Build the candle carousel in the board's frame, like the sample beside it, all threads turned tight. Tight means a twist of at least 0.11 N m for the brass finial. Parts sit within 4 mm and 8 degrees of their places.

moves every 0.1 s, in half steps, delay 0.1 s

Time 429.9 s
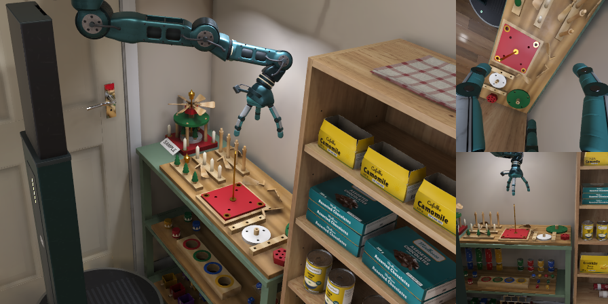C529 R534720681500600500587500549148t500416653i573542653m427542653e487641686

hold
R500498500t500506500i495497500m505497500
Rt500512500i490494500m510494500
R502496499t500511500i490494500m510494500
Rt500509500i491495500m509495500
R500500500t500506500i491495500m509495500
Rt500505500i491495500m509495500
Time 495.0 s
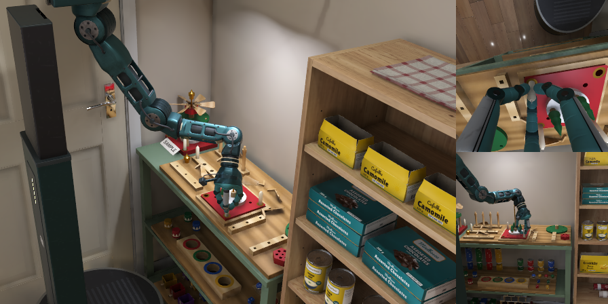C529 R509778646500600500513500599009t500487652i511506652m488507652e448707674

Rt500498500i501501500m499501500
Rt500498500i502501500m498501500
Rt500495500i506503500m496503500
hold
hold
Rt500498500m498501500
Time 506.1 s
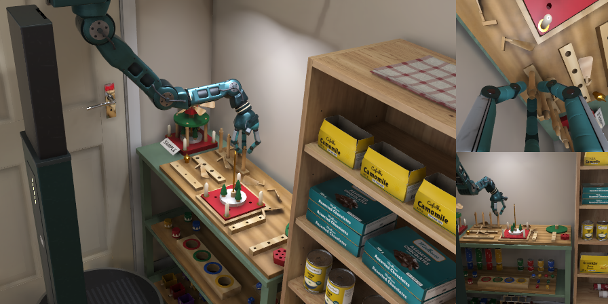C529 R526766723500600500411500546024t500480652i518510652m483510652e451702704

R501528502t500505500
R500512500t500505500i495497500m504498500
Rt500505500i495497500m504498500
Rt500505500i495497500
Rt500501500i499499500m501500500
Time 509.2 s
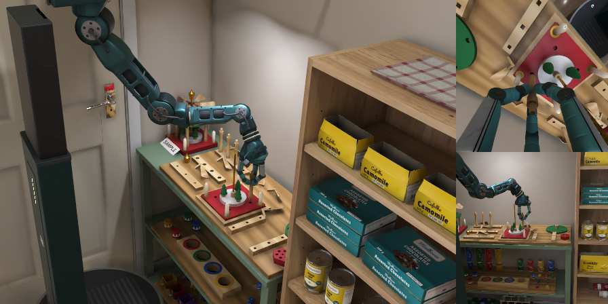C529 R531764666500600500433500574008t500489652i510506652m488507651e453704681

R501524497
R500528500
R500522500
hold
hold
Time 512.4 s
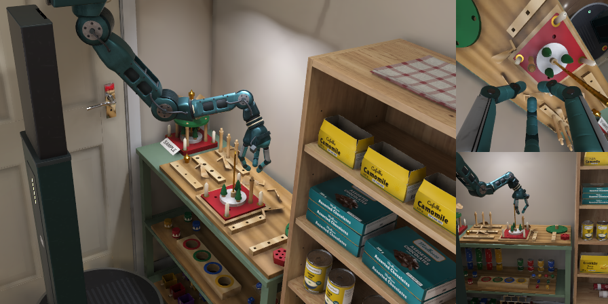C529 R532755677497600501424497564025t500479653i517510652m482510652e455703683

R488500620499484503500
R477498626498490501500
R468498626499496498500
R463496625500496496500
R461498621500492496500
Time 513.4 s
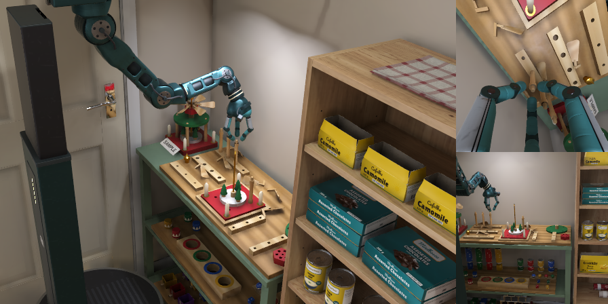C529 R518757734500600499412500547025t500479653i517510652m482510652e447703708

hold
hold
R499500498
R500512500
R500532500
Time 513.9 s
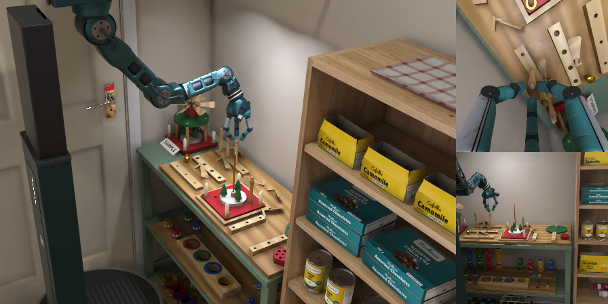C529 R518757735500600500412500547025t500479653i517510652m482510652e447703709

R502548499
R501556497
R499550498t500505500i496498500m504498500
R500536500
R500520500t500505500i496498500
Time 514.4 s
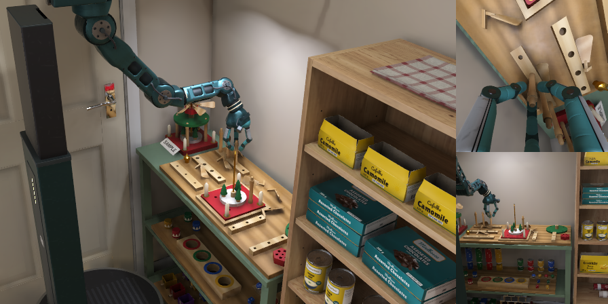C529 R518769735500600500412500547021t500482653i516509652m483510652e447703709

Rt500505500i496498500m504498500
R500502500t500505500i496498500m504498500
Rt500505500i496498500m504498500
Rt500501499i499499499m501500499
Rt500505497i493496496m507496496
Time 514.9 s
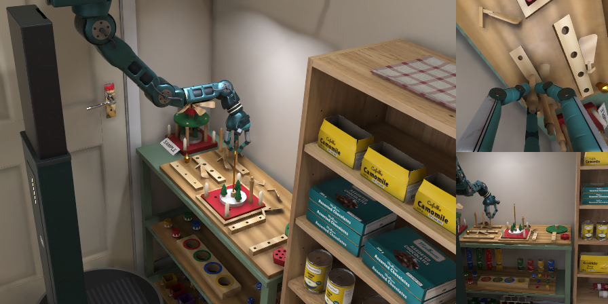C529 R519771735500600500412500547011t500488653i512507653m487507653e447702709

Rt500510494i487492492m513493492
R500490500t500513493i484491490m516491490
R500474500
R498464492502498499500
R496464475t500511494
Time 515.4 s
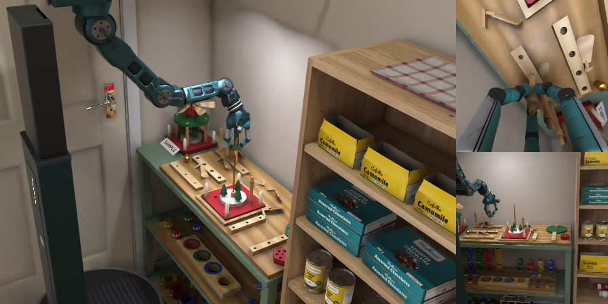C529 R519768735500600500411500547008t500489652i511506652m488507651e447703709

R493474445503496501500
R489488413
R485498388499494507500
R482496382496492514500
R486492385493488517500
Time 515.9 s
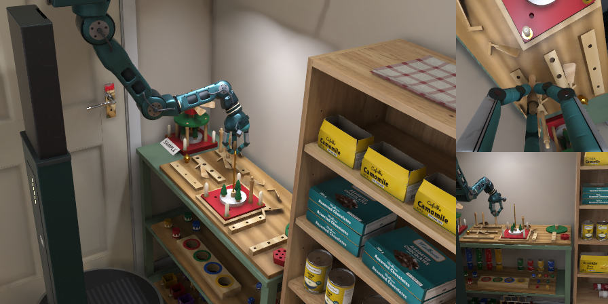C529 R516763715497600501410497543008t500489652i511506652m488507651e441710699

R494490387491486514500
R504490398496486505500
R515496414502488492500
R519504438503492485500
R516510462503494485500
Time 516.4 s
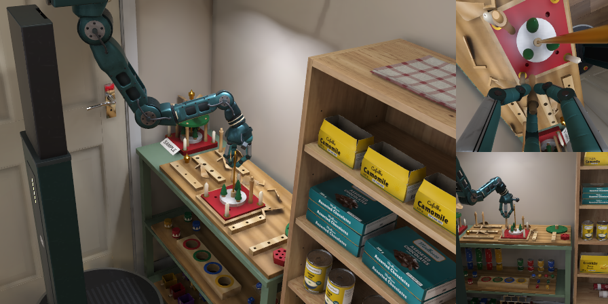C529 R517761689494600498406495533008t500489652i511506652m488507651e439712688

R508512482504496491500
R505510493502498495500
R502508499
R500504500
hold
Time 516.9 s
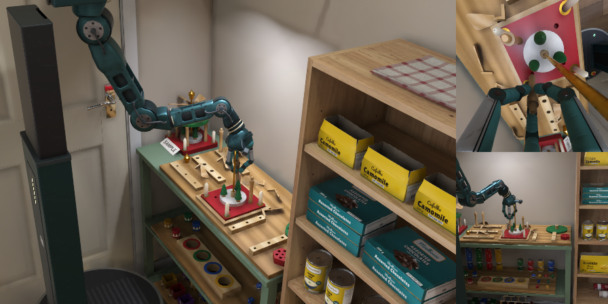C529 R519764685500600500405500530008t500489652i511506652m488507651e437714685

hold
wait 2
R502508499
R502516499501500502500
R501524497
R500528500
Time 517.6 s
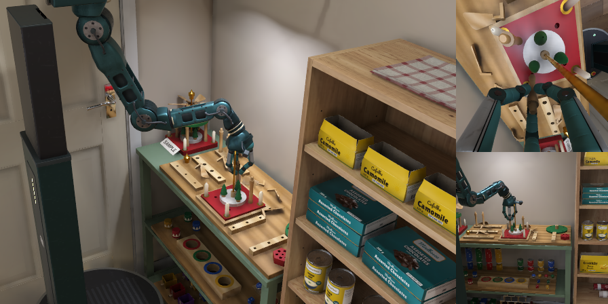C529 R519766685499600500405499530008t500489652i511506652m488507651e437714685

R500522500
R500510500
R500502500
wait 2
Rt500506497i492496495m508496496
Rt500500501i499500500m501500500
Rt500499500i501500500m499500500
Rt500498500i501501500m499501500
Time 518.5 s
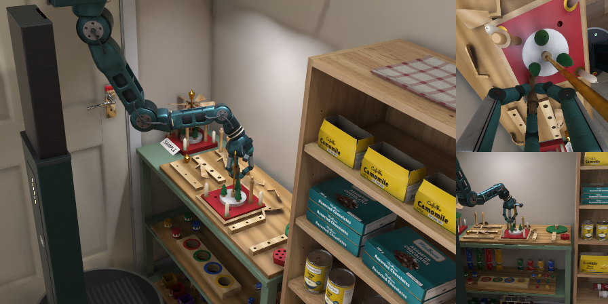C529 R519770685499600500405499530011t500488653i512507652m487507652e437714685

Rt500498499i502501499m498501499
Rt500497499
Rt500494500i504502500m495503500
Ri504502501m496502501
Rt500496501m498501501
hold
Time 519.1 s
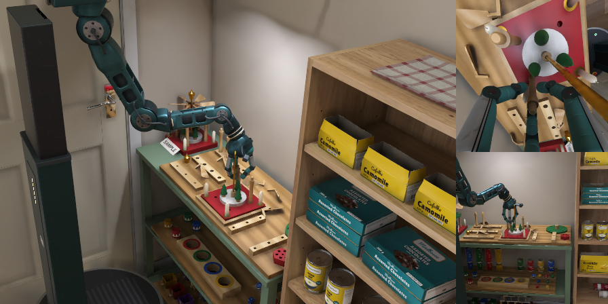C529 R519770685499600500405499530022t500481652i516509652m483510652e437714685

R500490500
R500474500
R500464500
R500464500
R500466500
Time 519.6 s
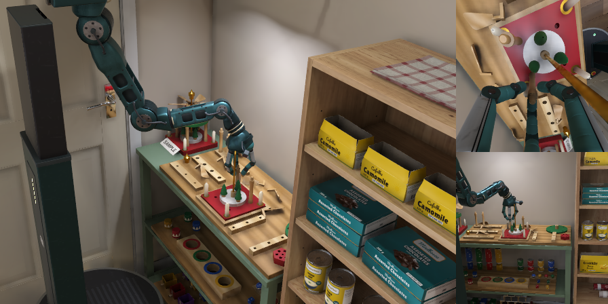C529 R519765685499600500405499530023t500480652i517510652m483510652e437714685

R500470500
R501470502
R500468504500502500500
R497470520500504500500t500499500i501501500m499501500
R494482544500506500500
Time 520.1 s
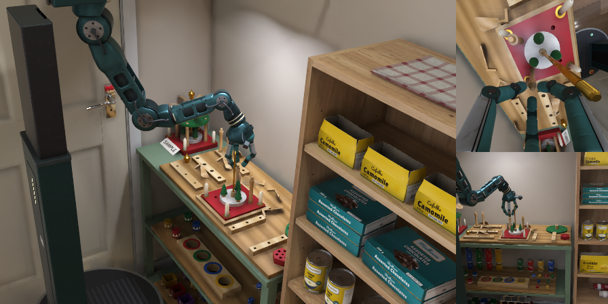C529 R519756686500600500405500531023t500480652i517510652m483510652e438713685

R491496568501508502500
R490504587501510502500
R489506601501510502500
R488504613500508500500
R489500622500508500500
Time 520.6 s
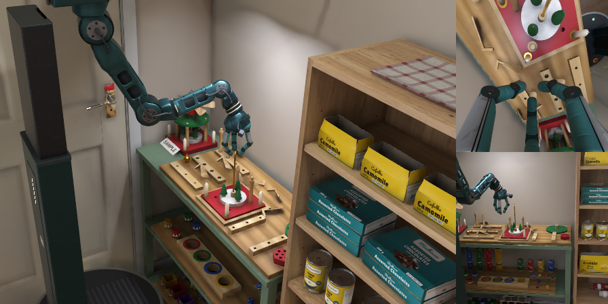C529 R516756707499600501408499538025t500479652i518510652m482510652e439712692

R486496626500506500500
R485494624500506500500
R484494622500508500500
R486502605499508498500
R490512578
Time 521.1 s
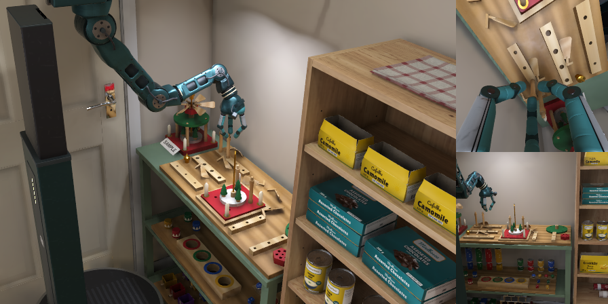C529 R512755739499600500410499544025t500479652i518510652m482510652e442706708

R493514545502502499500
hold
R499502503
hold
hold
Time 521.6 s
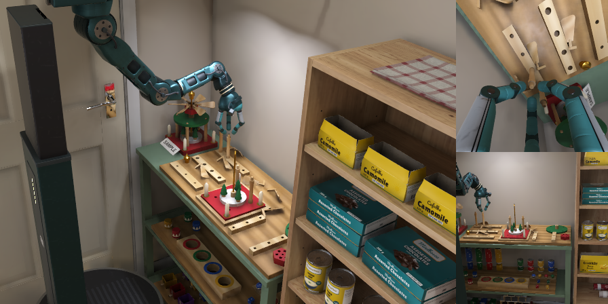C529 R511757747500600500411500546025t500479652i518510652m482511652e443703714

R500520500
R500542500
R500556500498502501500
R502556499t500503500i498499500m502499500
R500544500t500505500i496498500m504498500
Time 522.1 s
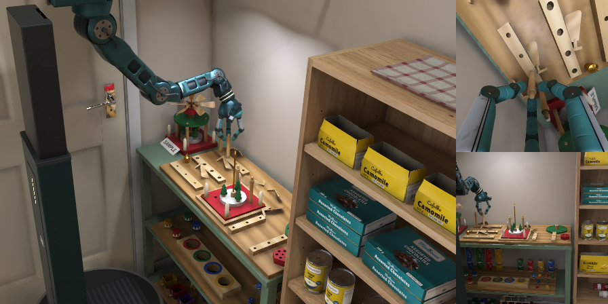C529 R511766747500600500412500547025t500479652i518510652m482510652e443703714

R500528500t500505500
R500512500t500505500i496498500m504498500
Rt500505500i496498500m504498500
Rt500505500i496498500m504498500
Rt500505500i496497500m504498500
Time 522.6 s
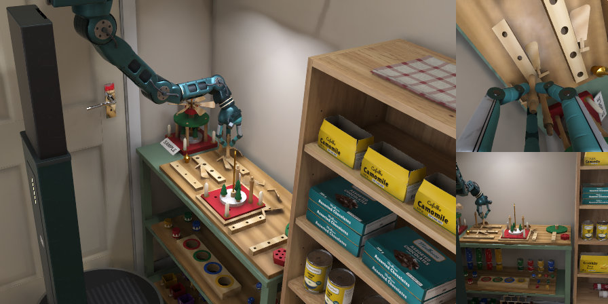C529 R511771747500600500412500547012t500487653i513507653m487508652e444702715

Rt500502498i497498498m503498498
Rt500507496i491495494m509495494
R500498500t500511493i485491490m515491490
R500484500t500512493i484491490m516491490
R499466498m515491491
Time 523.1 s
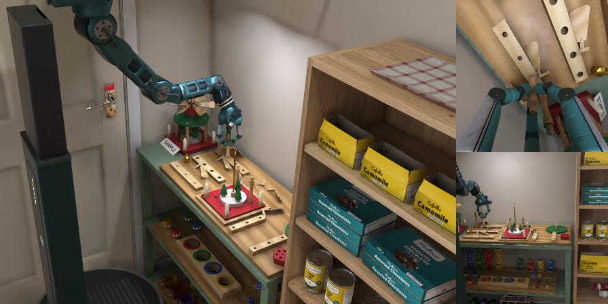C529 R511770747500600500412500547008t500489652i511506652m488507652e444702715

R491452487502504499500t500511494
R479446470502508499500
R463448440504512500500
R451450413506516499500
R448460392506518499500
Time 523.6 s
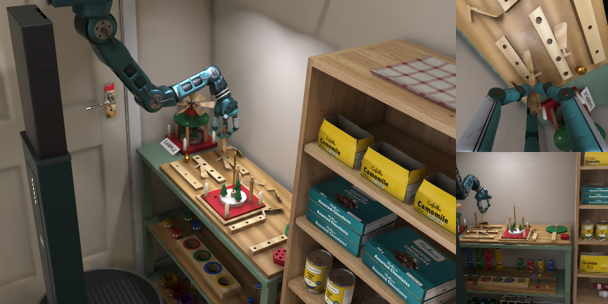C529 R506758738501600502415499552008t500489651i511506652m489507652e439708709

R452466383506518499500
R461474378506518499500
R469480376506520499500
R477488374504520500500
R483492373504522498500
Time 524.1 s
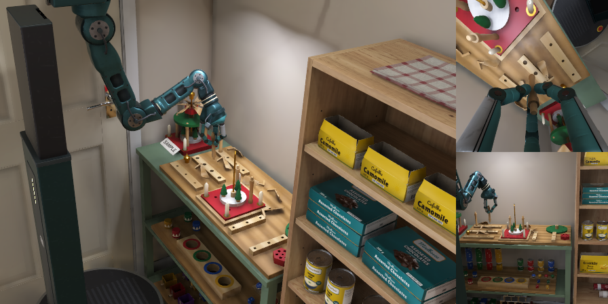C529 R495750708504600509425497566008t500489651i511506652m489507652e425717692

R490496371504524498500
R497498372504524498500
R507502374502528499500
R517508377498532501500
R536520385494538506500
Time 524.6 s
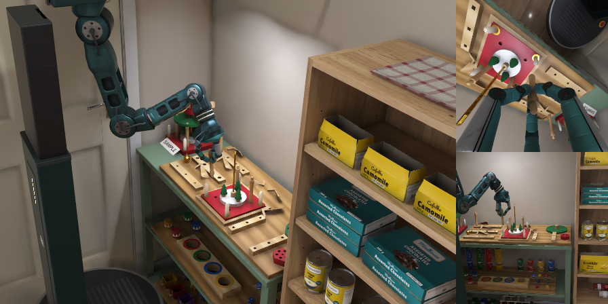C529 R495750674507599512442495581008t500489651i511506652m489507652e420719682

R554532398491544509500
R567542427488546511500
R568548458488540511500
R550544484489526508500
R529534498493514504500
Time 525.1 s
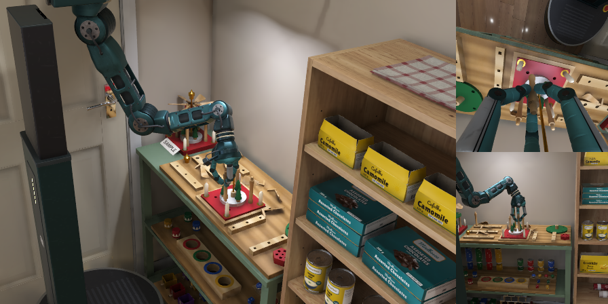C529 R509759654501600503474498597008t500489651i511506652m489507652e437713677

R511522503496506502500
R503512501
hold
hold
R501500502
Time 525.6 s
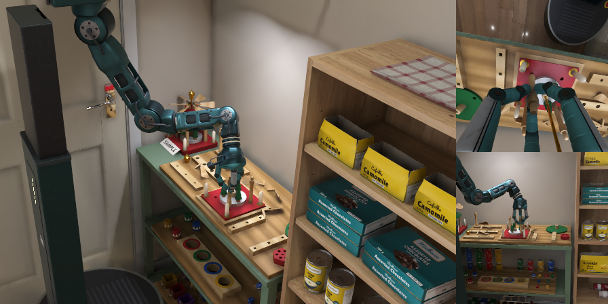C529 R511764654499600500478500598008t500489651i511506652m489507652e442711678

hold
hold
R500500500
hold
hold
R502504499502500499500
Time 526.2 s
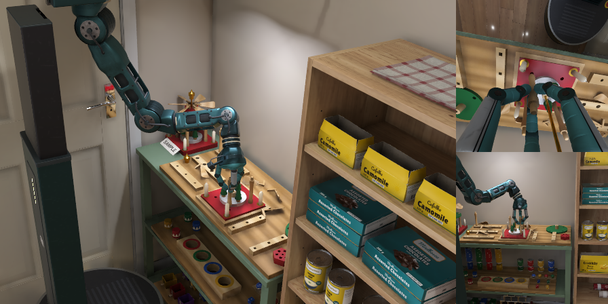C529 R511764654500600500478500598008t500489651i511506652m489507652e442711678

R501508497504500500500
R499510498
R499510498503500501500
R500520500
R502528499
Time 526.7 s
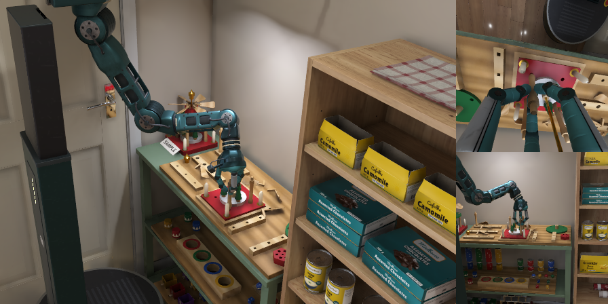C529 R512766654499600503478497598008t500489651i511506652m489507652e443711677

R500522500
R500508500
R500502500
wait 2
Rt500508496i488494493m512494493
Rt500503499i496498498m504498498
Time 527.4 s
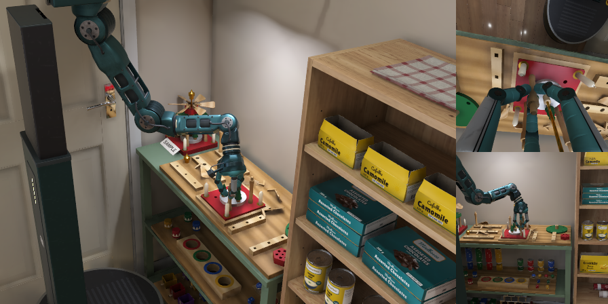C529 R512770654499600503478497598008t500489651i511506652m489507652e443711677

Rt500499500i501500500m499500500
Rt500499500m499501500
Rt500498500i501501500m499501500
Rt500498500i502501500m498501500
Rt500494500i504503500m496502500
Rt500494500m496502500
hold
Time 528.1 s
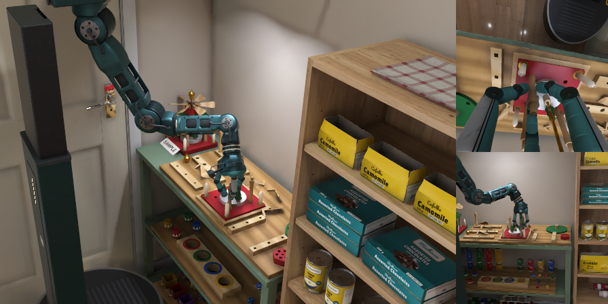C529 R512770654499600503478497598018t500484652i515509652m485509652e443711677

hold
R500496500t500499500
R500482500
R500466500
R500460500
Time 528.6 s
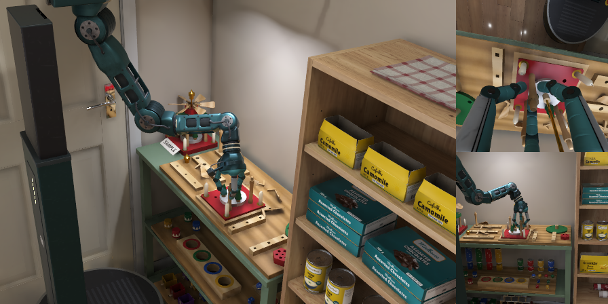C529 R512768654499600503478497598023t500480652i517510652m483510652e443711677

R498462501
R498470501
R500476500
R502478499
R500478500
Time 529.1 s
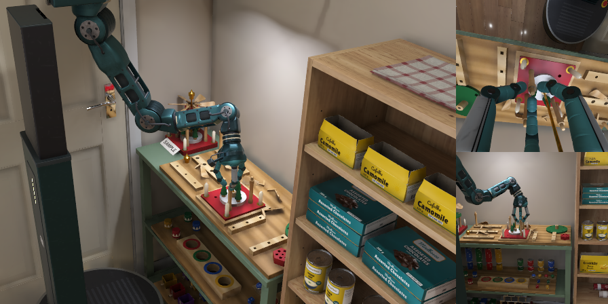C529 R512759654500600503478497598023t500480652i517510652m482510652e443710677

R490478499502494499500
R479480500504488495500t500499500i501501500
R468490504508482493500
R459498513509476491500
R455504534508470489500
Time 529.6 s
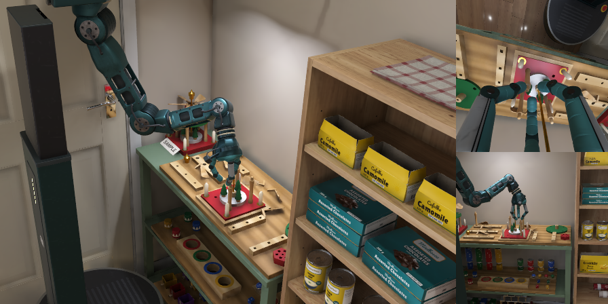C529 R507755655502600507469494595024t500480652i518510652m482510652e438713676

R456506558506464490500
R470506587502460492500
R484506609497460495500
R498504622494458497500
R504500625493458499500
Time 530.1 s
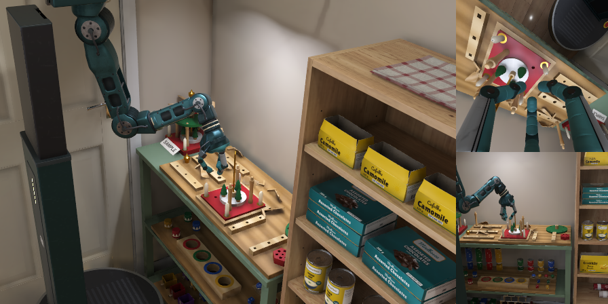C529 R499756675507599510439496579025t500479652i518510652m482510652e422719681

R507498626493458499500
R510498627493458499500
R510498624494456501500
R511496626494456501500
R511496626496454500500
